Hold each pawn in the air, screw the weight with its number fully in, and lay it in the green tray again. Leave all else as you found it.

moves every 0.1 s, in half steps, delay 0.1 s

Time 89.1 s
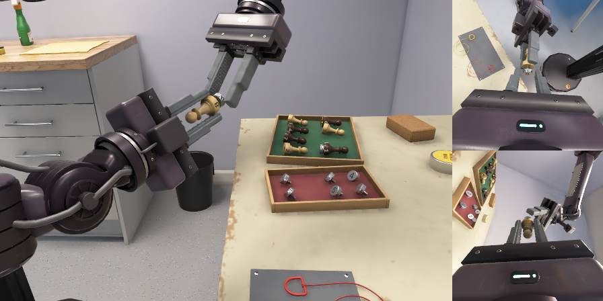C525 R492537369561487578458411517026e375547325 L495537372457573447422500563030e475485467

R496498500495502493500 L496498500498500502500
R496498502470508462500 L494498499482500516500
R498498502442512429500 L494498499470494533500
R498498502430514413500 L498496500489472559500
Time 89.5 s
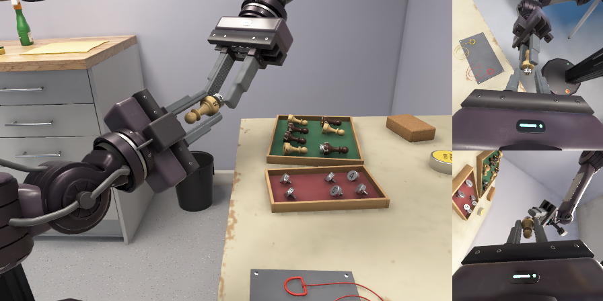C525 R492537369561487578443425532026e374547323 L494537372451564440422499563030e475486468

R498498500430516411500 L498496500517452582500
R496498498432516413500 L496496500533450593500
R496496498431516415500 L494496499537456595500
R496496500437516422500 L496496498536464591500
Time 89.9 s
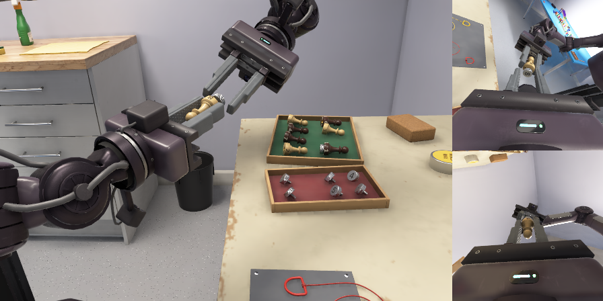C525 R492537369562488577422500562026e373545315 L495536372441539429424443531030e473488470

R496498502444514429500 L496496500532472584500
R496498502444512431500 L496496502535476581500
R498498500442514429500 L498498502541480579500
R498496500442514427500 L498498500547482580500
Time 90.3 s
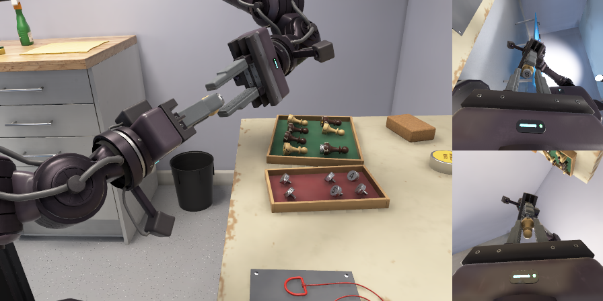C525 R492537369563488577448566554026e371542309 L494536372438519424473404497030e472489471

R496498500437514422500 L496498500557482581500
R496498500431516415500 L496498502565482584500
R496498500430518411500 L498498500568482587500
R496496500430516411500 L498498500570484587500
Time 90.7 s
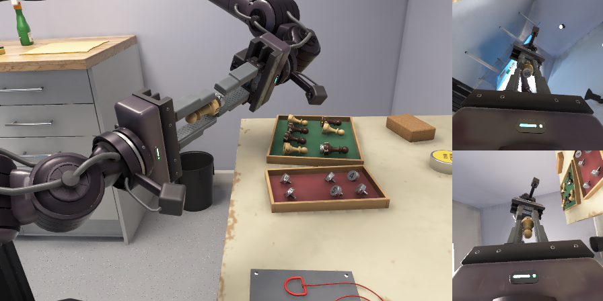C525 R492537369564486576506599513026e371538302 L494536372438514423536418456030e471489472

R498498500430516413500 L498498500571484585500
R498498500428516413500 L496498500570484587500
R496498502428516411500 L496498502568484587500
R496498502430516411500 L496498502568484587500
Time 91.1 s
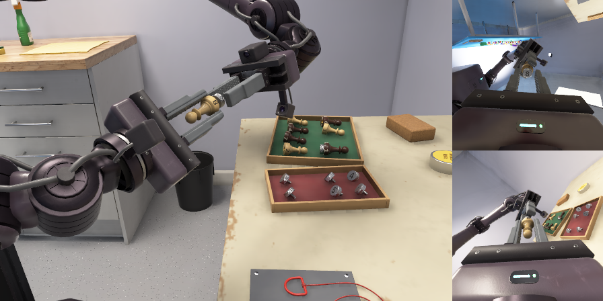C525 R492536369563485576564565460026e373531297 L494536371438514423576489436030e471489472

R496498500430516411500 L498498500570484587500
R496496500430516411500 L498498500572484589500
R498498500430516413500 L496498500572484589500
R498498502428518413500 L496498500572482589500
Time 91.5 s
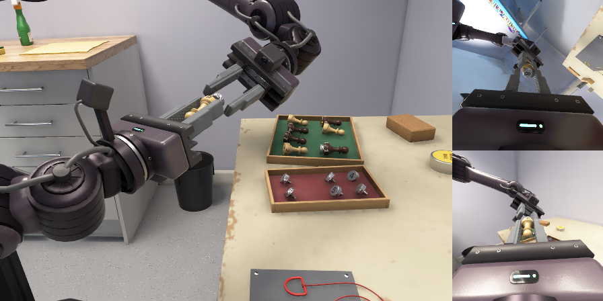C525 R492537369562484577575485436026e376524294 L494536372438514423562568462030e471489472

R496498502430516411500 L498498500572482589500
R496498502433514416500 L496498500570484587500
R498498500456510447500 L496498500558488573500
R498498500484504480500 L498498500542490553482
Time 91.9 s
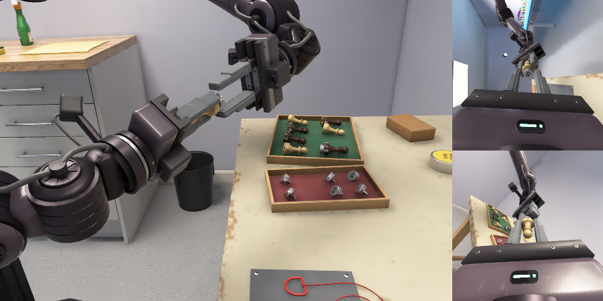C525 R492537369561484578536418455026e381516293 L494536371438514423506599514030e471489472

L496498500523494529500
L496498502507498509500
hold
hold
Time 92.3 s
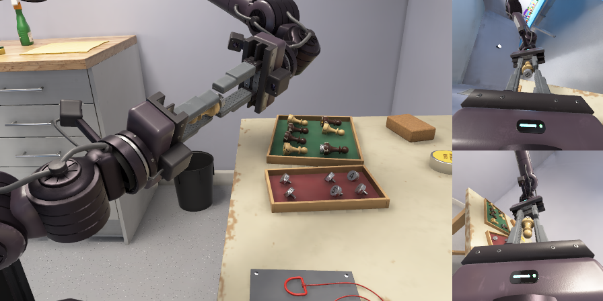C525 R492537369561484578533415458026e381515293 L494536372438514423486595528022e471489472

R496498500
R496498500504500504500 L496498500496502496500
R496498500526494533500 L496496500474506465500
R496498500554486569500 L496496498446512431500
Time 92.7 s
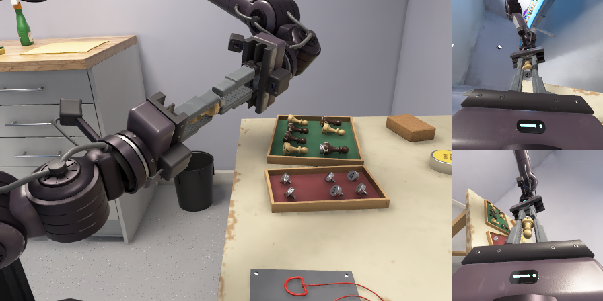C525 R492537369561484578537419455026e381516293 L494536372438514423491597525018e471489472

R496500502569484585500 L496498500431516415500
R496500502572484589500 L496498500430518411500
R496500500570484589500 L496498498430516411500
R498500500570484587500 L496496498428516411500
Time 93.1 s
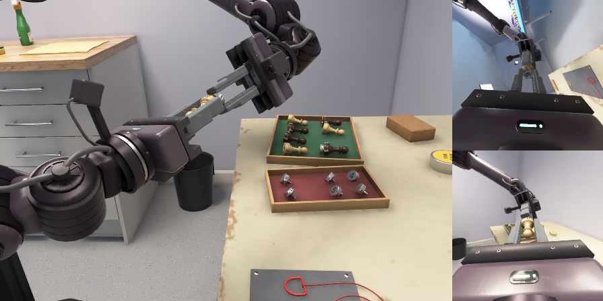C525 R492536369562483577576488436026e377523294 L494536372438514423551582474018e471489472

R498500502570484587500 L496496500428516411500
R498500502570482589500 L496496500428516411500
R498500502570484589500 L496498500428516411500
R498502502570484589500 L496498498430516411500
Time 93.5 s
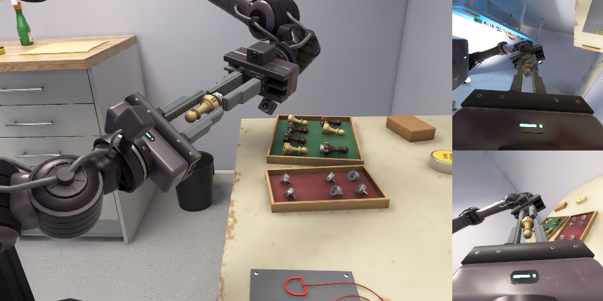C525 R492536369563484576563568462026e373530297 L494536371438514423578508438018e471489472

R498500500570484589500 L496496498430516411500
R498500500570484589500 L496496500428516411500
R498500502570484589500 L496498500428516411500
R498500502570486589500 L496498500428516411500
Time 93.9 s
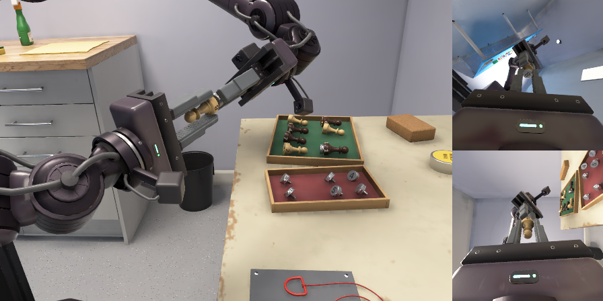C525 R492536369563486576504599515026e371537301 L494536371438514423548429448018e471489472

R498500502570486589500 L496498500428516411500
R498500500570484587500 L496498500430516411500
R498500500572484587500 L496498500430516411500
R498498500570484587500 L496498500430518411500
